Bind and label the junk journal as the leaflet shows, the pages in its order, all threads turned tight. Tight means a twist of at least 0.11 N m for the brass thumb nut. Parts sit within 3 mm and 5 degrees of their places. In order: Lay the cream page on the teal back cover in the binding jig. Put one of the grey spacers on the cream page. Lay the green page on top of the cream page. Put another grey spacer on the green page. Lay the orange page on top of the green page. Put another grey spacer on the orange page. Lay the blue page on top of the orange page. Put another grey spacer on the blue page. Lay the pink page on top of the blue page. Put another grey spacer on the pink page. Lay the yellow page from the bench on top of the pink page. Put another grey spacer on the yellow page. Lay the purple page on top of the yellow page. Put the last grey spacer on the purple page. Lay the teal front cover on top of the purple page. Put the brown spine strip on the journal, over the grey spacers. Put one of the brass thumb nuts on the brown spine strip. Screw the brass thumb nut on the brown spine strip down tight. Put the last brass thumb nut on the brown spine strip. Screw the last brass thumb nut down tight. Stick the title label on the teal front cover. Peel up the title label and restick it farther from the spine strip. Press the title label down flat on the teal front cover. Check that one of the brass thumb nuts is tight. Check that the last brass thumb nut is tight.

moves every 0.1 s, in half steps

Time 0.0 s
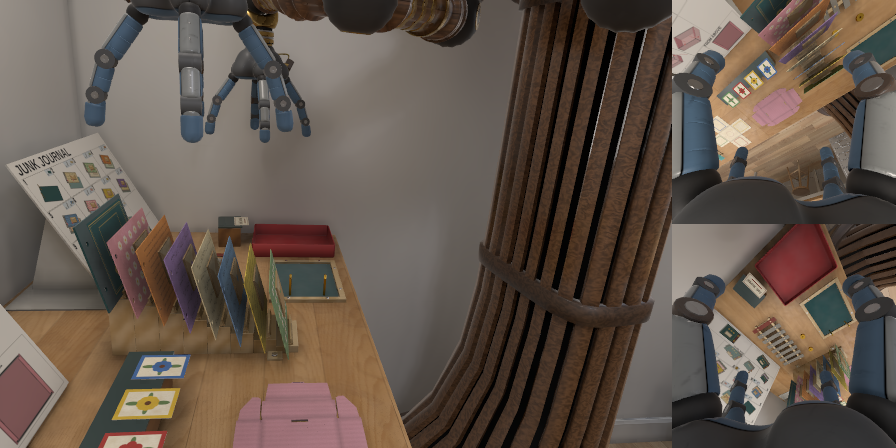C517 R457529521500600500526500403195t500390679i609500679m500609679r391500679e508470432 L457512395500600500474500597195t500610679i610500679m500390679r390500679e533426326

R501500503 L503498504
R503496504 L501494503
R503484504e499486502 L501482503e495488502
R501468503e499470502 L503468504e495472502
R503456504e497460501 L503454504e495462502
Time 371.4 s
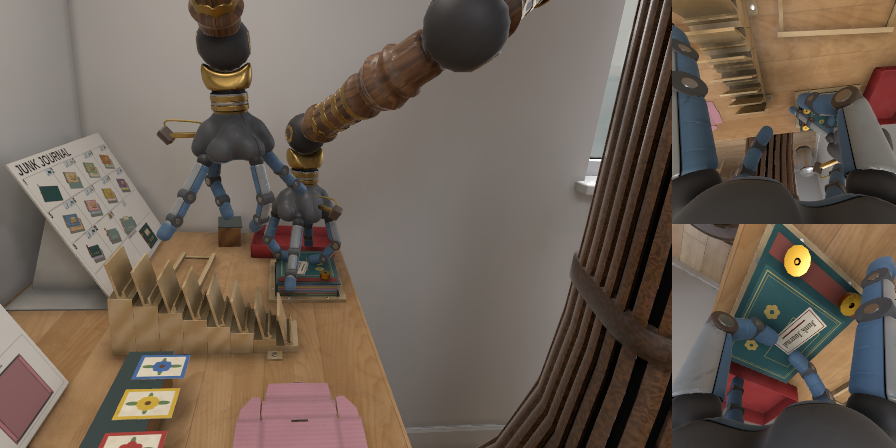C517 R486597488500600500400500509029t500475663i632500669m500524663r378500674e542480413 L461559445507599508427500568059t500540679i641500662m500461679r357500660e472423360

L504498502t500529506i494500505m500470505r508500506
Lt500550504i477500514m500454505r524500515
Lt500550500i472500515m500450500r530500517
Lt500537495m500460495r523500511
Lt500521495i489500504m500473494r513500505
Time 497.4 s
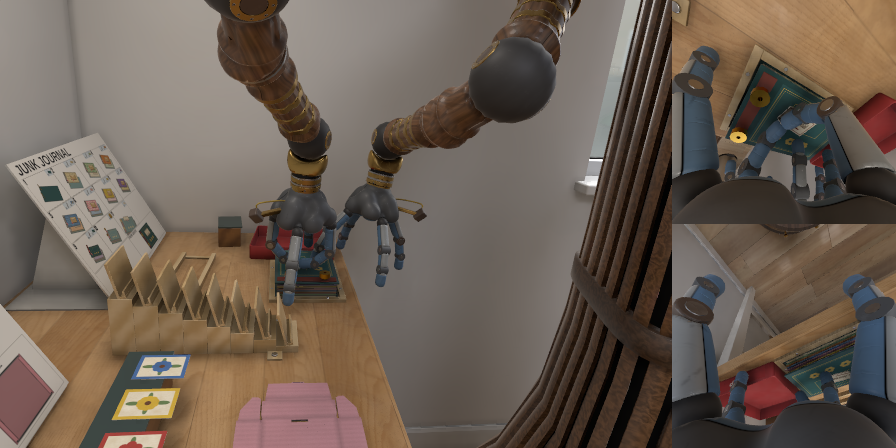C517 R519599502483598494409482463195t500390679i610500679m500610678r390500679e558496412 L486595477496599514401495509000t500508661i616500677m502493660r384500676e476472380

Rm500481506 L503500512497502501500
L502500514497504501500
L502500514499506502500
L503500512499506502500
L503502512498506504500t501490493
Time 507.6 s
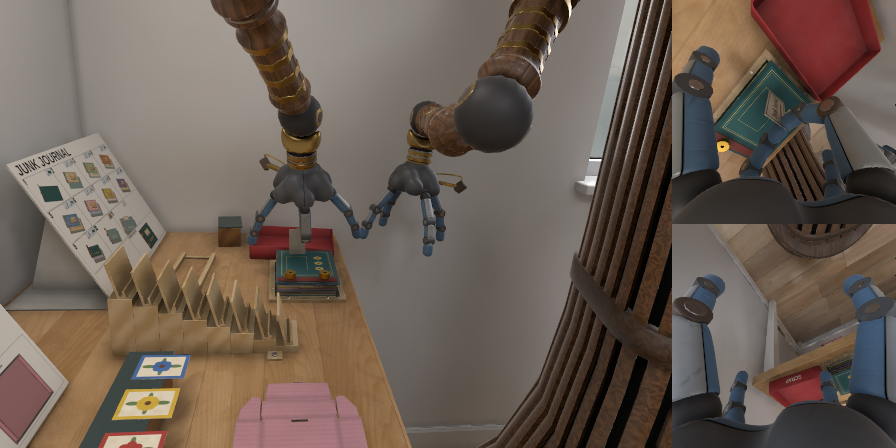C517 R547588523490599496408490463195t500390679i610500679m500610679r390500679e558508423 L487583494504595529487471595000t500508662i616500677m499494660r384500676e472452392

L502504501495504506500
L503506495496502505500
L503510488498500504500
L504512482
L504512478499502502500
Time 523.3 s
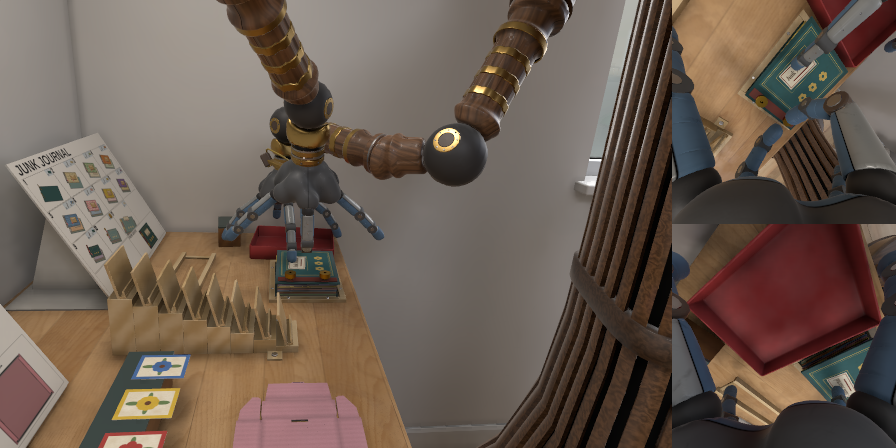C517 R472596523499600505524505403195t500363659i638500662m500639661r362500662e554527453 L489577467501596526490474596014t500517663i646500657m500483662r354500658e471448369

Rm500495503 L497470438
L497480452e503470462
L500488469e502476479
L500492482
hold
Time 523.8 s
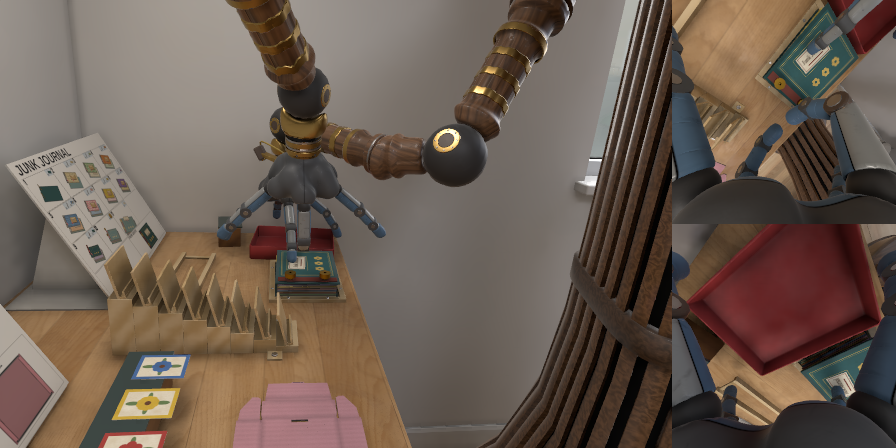C517 R472596522499600504524505403195t500363659i638500662m500638662r362500662e554528453 L488572456501596526490474596014t500517663i646500657m500483662r354500658e472441358

hold
L502500501
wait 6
L503500504
hold
hold
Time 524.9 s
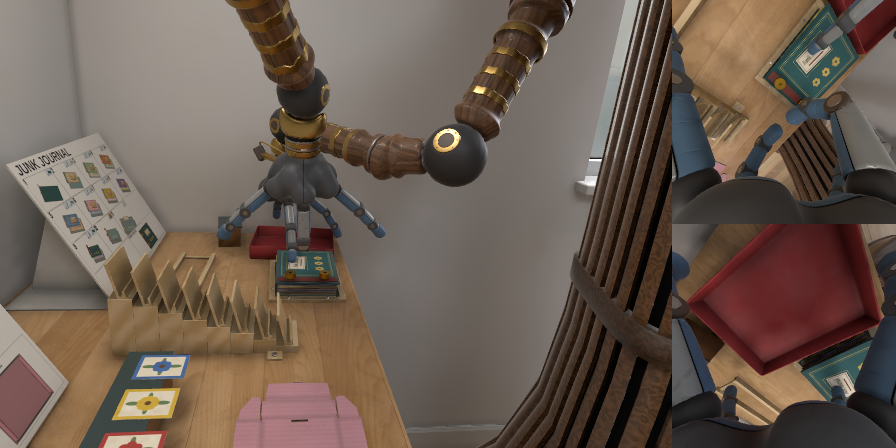C517 R472596522499600504524505403195t500363659i638500662m500638661r362500662e554528453 L488572457501597526490474596014t500517663i646500657m500483662r354500658e472440358

L502498501
hold
R502500501506500501500
R503494499
R503488499504500502500
R505482498m499498502
R513482486504504502500m500501500
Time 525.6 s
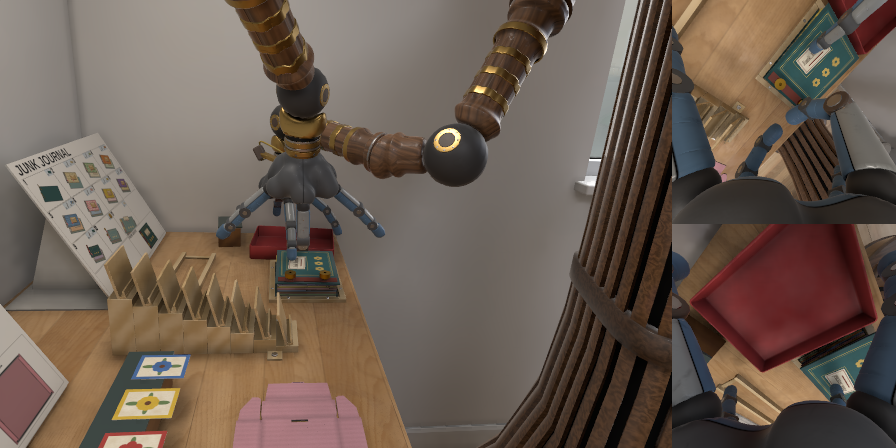C517 R472595522498600505524505403195t500363659i638500662m500635664r362500662e555527452 L488572457501597526490474596014t500517663i646500657m500483662r354500658e472440358

R521486475506508501500m500503498
R527494471504512500500
R528504474500512500500
R519512485m500501499e513502495
R507516495501502498500e505504507
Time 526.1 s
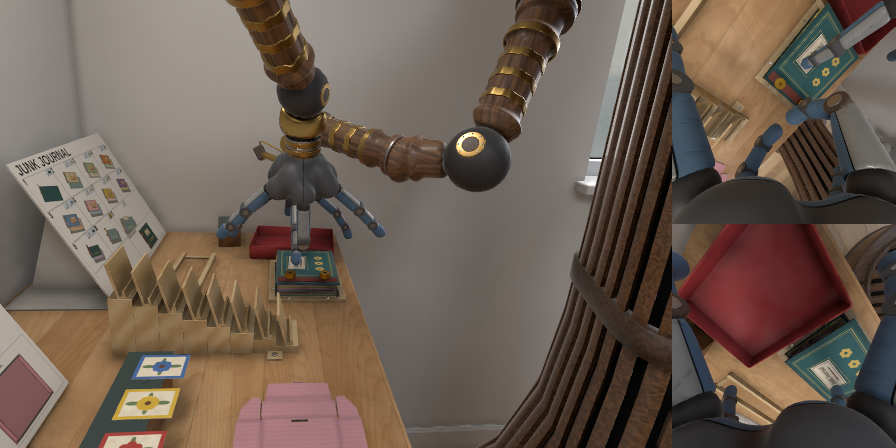C517 R478593516498600508516508402195t500363659i638500662m500637662r362500662e562528446 L488572457501597526490474596014t500517663i646500657m500483662r354500658e472440358

R503514499
R503512499502500501500
hold
Rm500501500
R502498501504500500500
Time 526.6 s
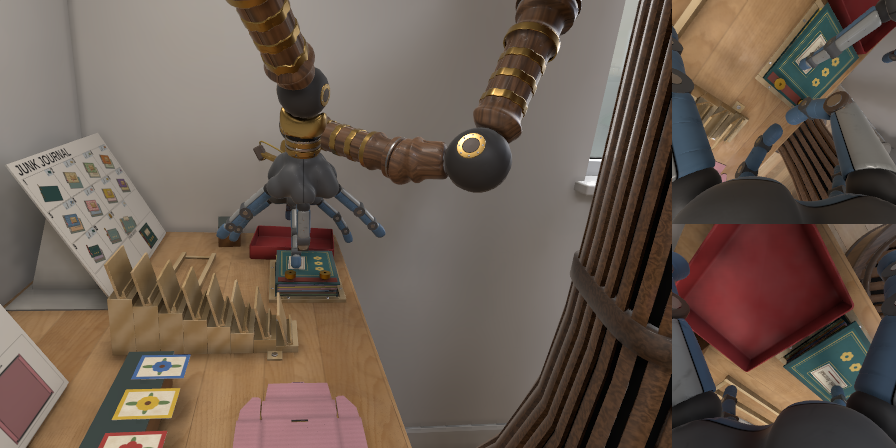C517 R479596515498600507515507401195t500363659i638500662m500638662r362500662e563528447 L488572457501597526490474596014t500517663i646500657m500483662r354500658e472440358

R502490505503502499500
R515484514503510499500
R528482525502520501500
R532492529502526501500
R532506527500526500500m500499500
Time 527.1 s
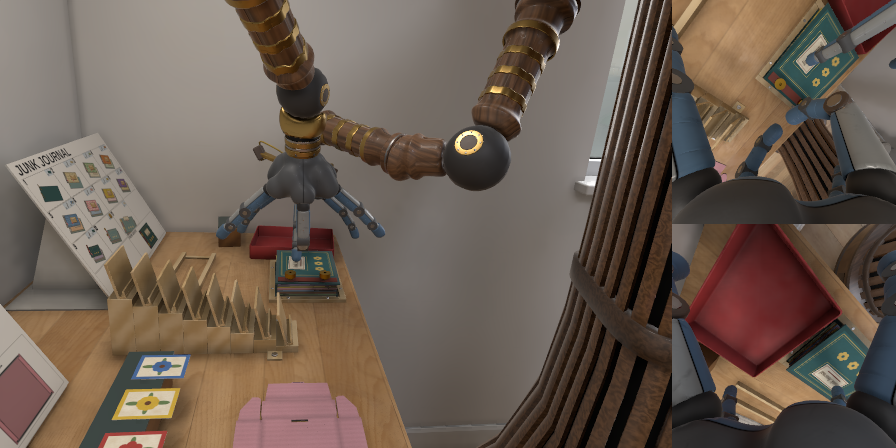C517 R483593520499600507502507400195t500363659i638500662m500639662r362500662e562527445 L488572457501597526490474596014t500517663i646500657m500483662r354500658e472440358

R519512516503516499500
R506514505e504504506
R503512499e505506507
R503508499503500499500
R503508499
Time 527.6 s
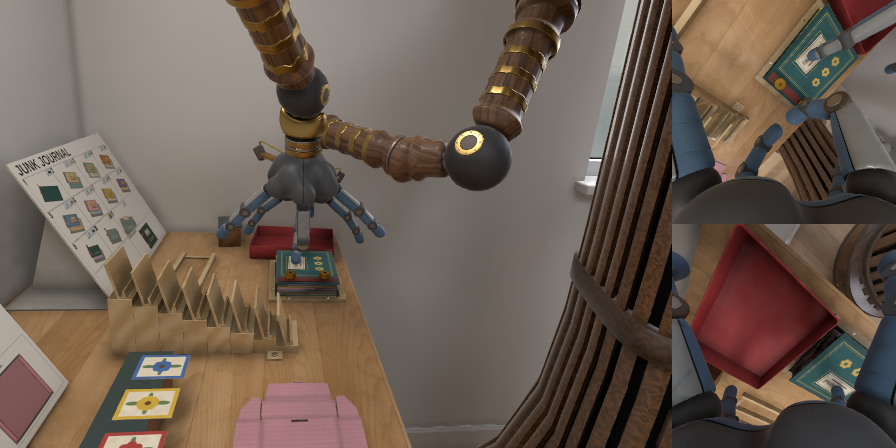C517 R485595522500600508495508400195t500363659i638500662m500638662r362500662e562527445 L488572457501597526490474596014t500517663i646500657m500483662r354500658e472440358

hold
R502498501504500500500
R505490504502502501500
R519486511503512499500m501501500
R533484518503524499500m500501500
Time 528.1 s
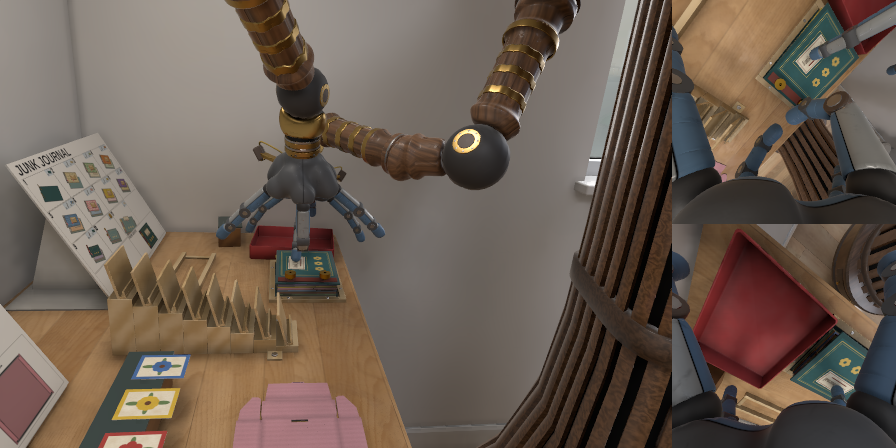C517 R486594522500600507493507401195t500363659i638500662m500638662r362500662e561526445 L488572457501597526490474596014t500517663i646500657m500483662r354500658e472440358

R538492518502530501500e495492491
R534502517500530500500e496494494
R520512510501518498500
R505514503503506499500
R501512498503500499500
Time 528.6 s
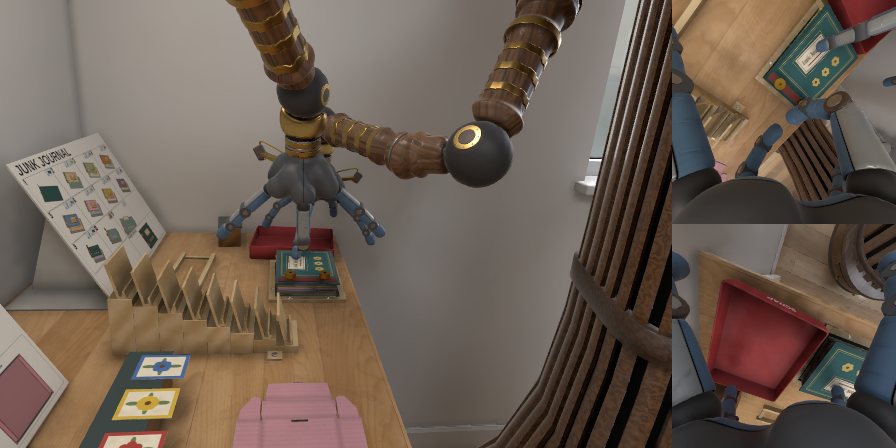C517 R493595526502600508471508405195t500363659i638500662m500639661r362500662e561525442 L488572457501597526490474596014t500517663i646500657m500483662r354500658e472440358

R502508496503500499500m500499500
hold
Rm500498501
R500506500
hold
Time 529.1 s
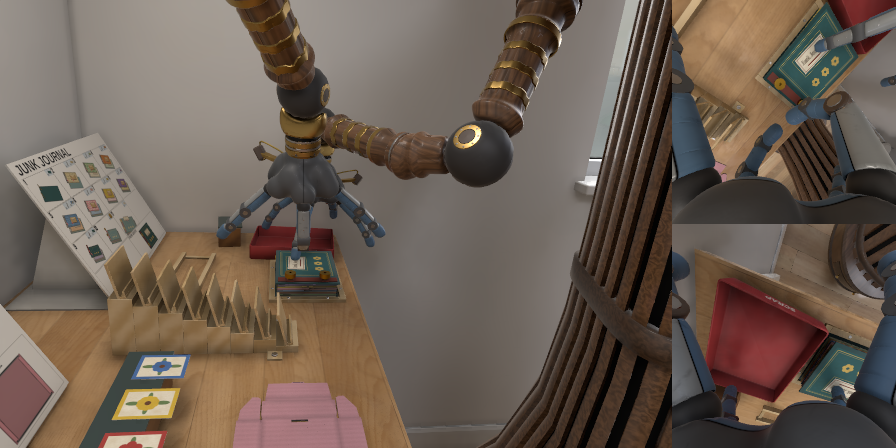C517 R493596525502600507470507405195t500363659i638500662m500639661r362500662e561525442 L488572457501597526490474596014t500517663i646500657m500483662r354500658e472440358

R500504500m500499501
R499504497
R499504497
R499504497m500498501
hold
Rm499498501
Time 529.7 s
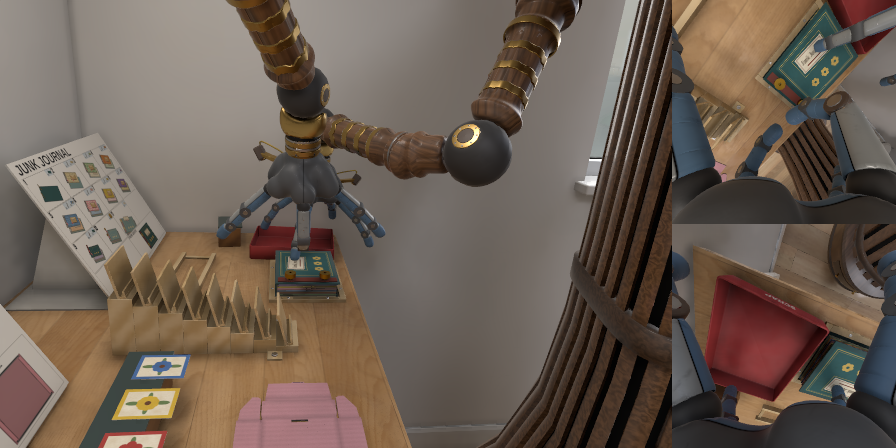C517 R492596525501600506471506405195t500363659i638500662m501637662r362500662e560525442 L488572457501597526490474596014t500517663i646500657m500483662r354500658e472440358

hold
hold
Rm499500500
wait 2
R502500501505500498500m498500500
R501494503m498501500
R501490503503500499500
R503486504m499500500
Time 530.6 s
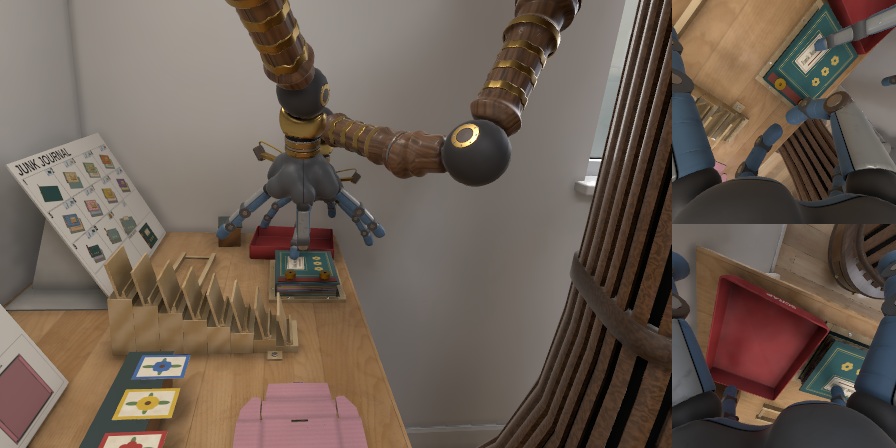C517 R492595525502600507471507405195t500363659i638500662m499638662r362500662e560524442 L488572457501597526490474596014t500517663i646500657m500483662r354500658e472440358

R504474502m501500500e496500500
R509460500e496498498
R523446498e493486483
R537440498e484468465
R541446498e486470469
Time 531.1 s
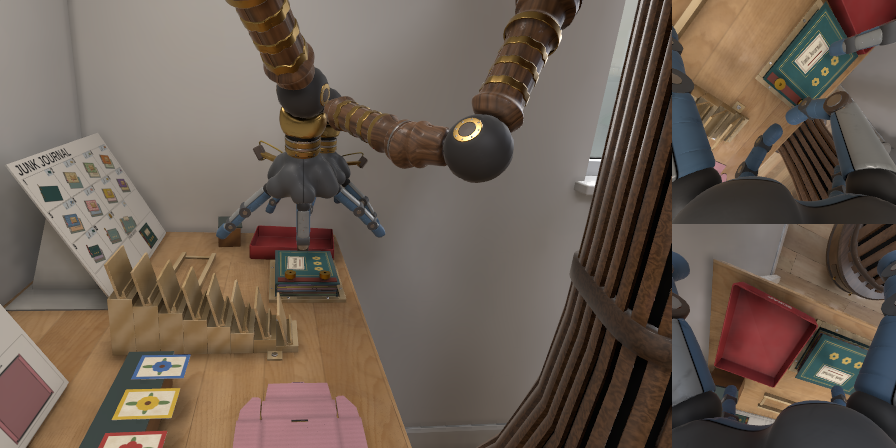C517 R497583525501600507471508405195t500363659i638500662m500638662r362500662e559521437 L488572457501597526490474596014t500517663i646500657m500483662r354500658e472440358

R537456498e494484481
R529470501e493488488
R517482502e486484489
Re487488496
hold
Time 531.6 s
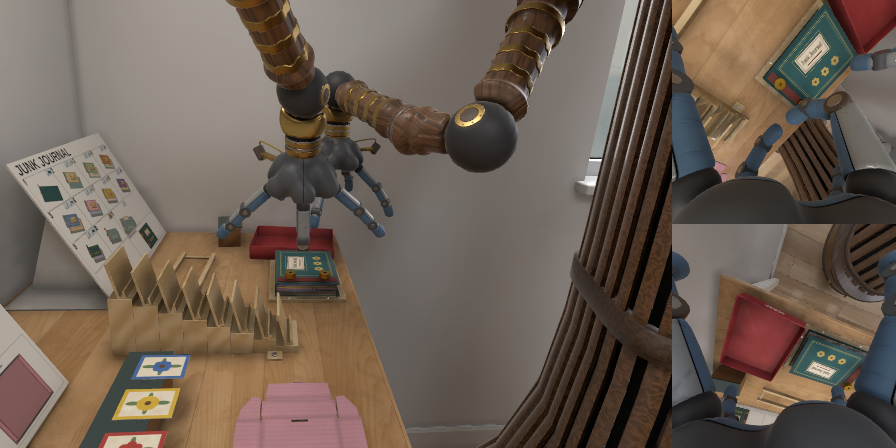C517 R502575525501600507471507405195t500363659i638500662m500638662r362500662e558517433 L488572457501597526490474596014t500517663i646500657m500483662r354500658e472440358

hold
hold
hold
L489500504497498501500
L469502509495494502500
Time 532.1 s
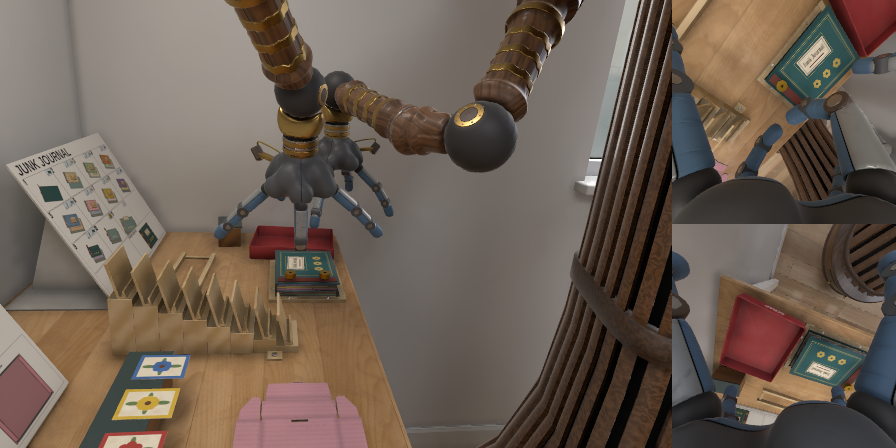C517 R502576525502600507471508405195t500363659i638500662m500638662r362500662e558517433 L486573457501597525489475596014t500517663i646500657m500483662r354500658e472440359

L446504516490488502500
L423506520488482503500
L410508525485478504500
L405508525483478503500
L407506526482478505500
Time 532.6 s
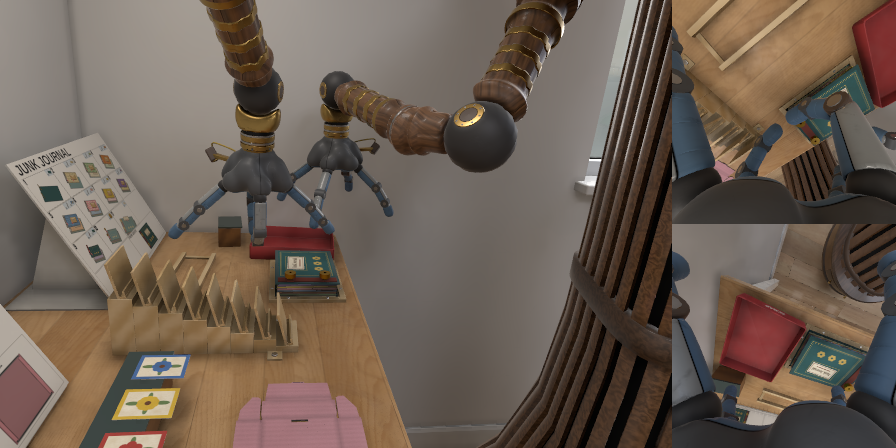C517 R502576525502600507471508405195t500363659i638500662m500638662r362500662e558517433 L462575462496599511471488595014t500517663i646500657m500483662r354500657e470440371

L408508524482478505500
L407512526482478505500
L413520529485476504500
L429540536489474504500
L450562543495474502500
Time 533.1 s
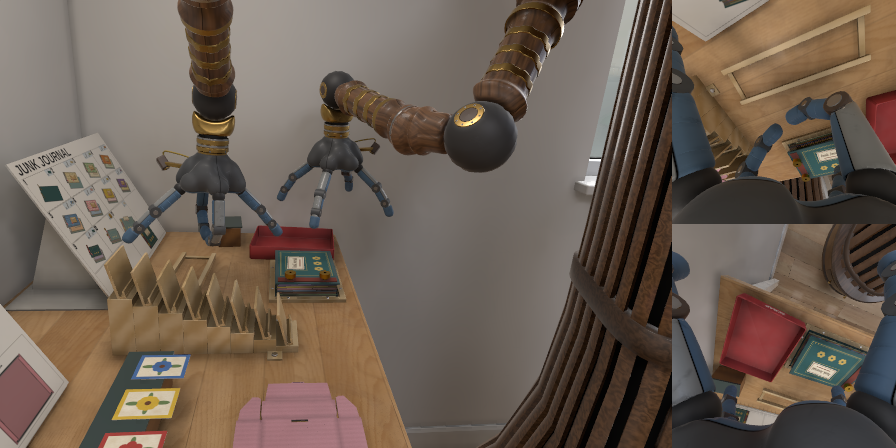C517 R502576525502600507471508405195t500363659i638500662m500638662r362500662e558517433 L439583470495600497450500587014t500517663i646500657m500483662r354500658e472449391

L471572541497476501500
L487570536501480503500
L499562524500488504500
L508550511
L513532504
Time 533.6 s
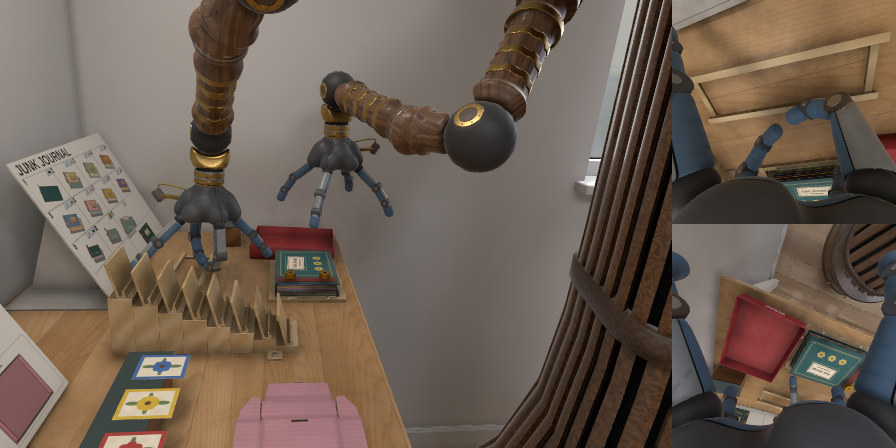C517 R502576525502600507471508405195t500363659i638500662m500638662r362500662e558517433 L437599477495600495440501580014t500517663i646500657m500483662r354500658e478467405

R503498499 L513518502
hold
L504502500502500501500
hold
hold
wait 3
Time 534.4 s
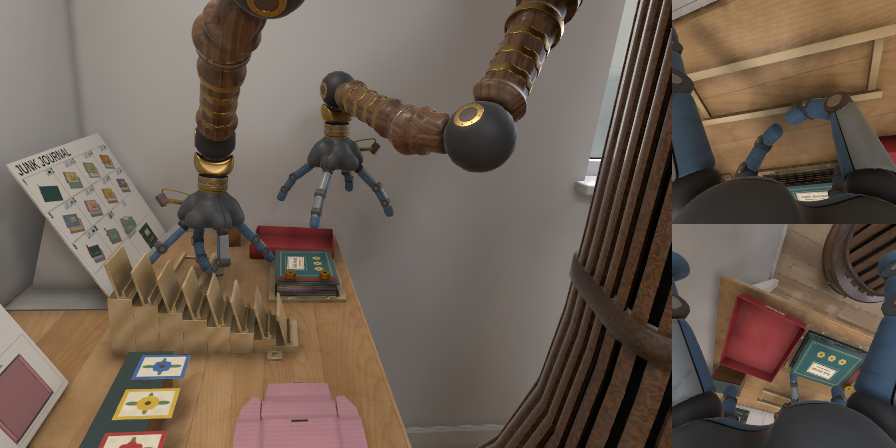C517 R502576525502600507471508405195t500363659i638500662m500638662r362500662e558517433 L438601478494600496440500580014t500517663i646500657m500483662r354500657e479468406

L502496496
hold
hold
L503498499
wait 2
L504498500
L507498499
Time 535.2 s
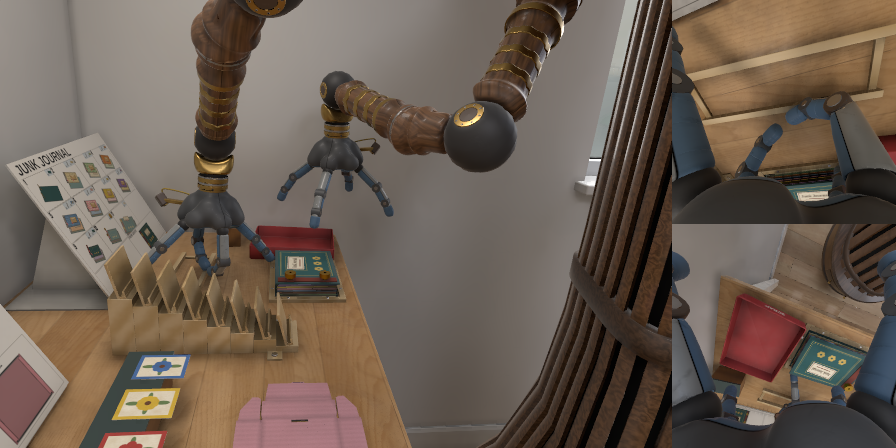C517 R502576525502600507471508405195t500363659i638500662m500638662r362500662e558517433 L438601477494600496440500580014t500517663i646500657m500483662r354500657e479468405

hold
L504498500
L504498500
L506498501
hold
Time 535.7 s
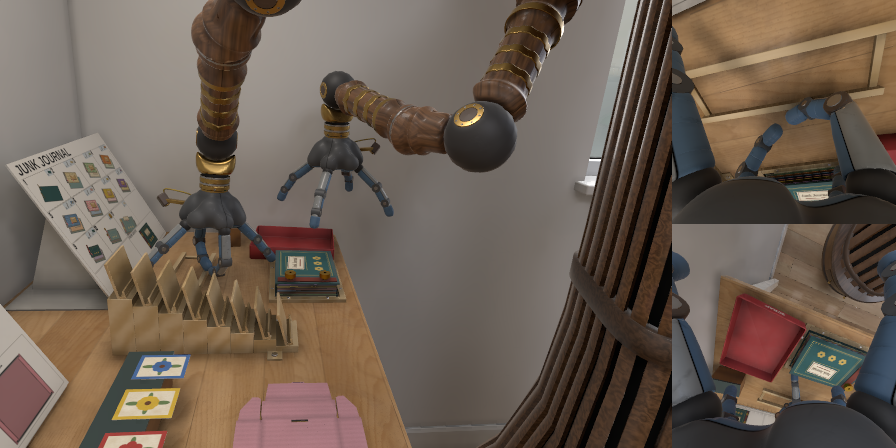C517 R502576525502600507471508405195t500363659i638500662m500638662r362500662e558517433 L439601477494600496440500580014t500517663i646500657m500483662r354500658e478468405

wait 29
L504498500
hold
hold
hold
L499498497
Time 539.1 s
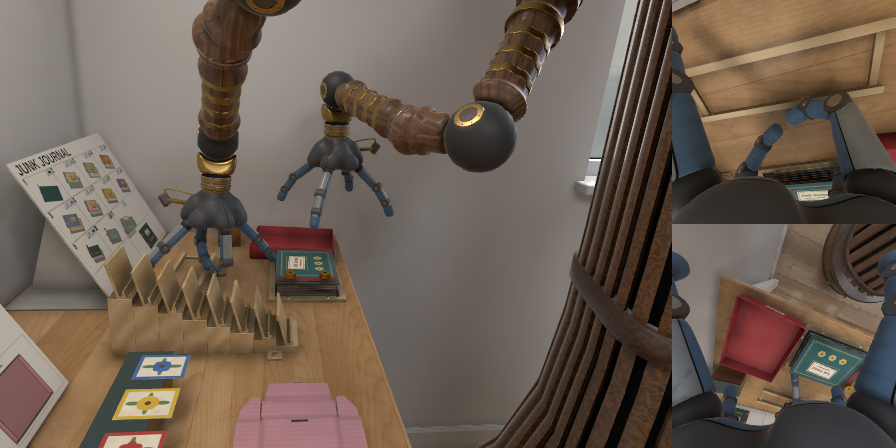C517 R502576525502600507471508405195t500363659i638500662m500638662r362500662e558517433 L439601478494600496440500580014t500517663i646500657m500483662r354500658e478467405

L496498498
L495498497
L495498497
hold
hold
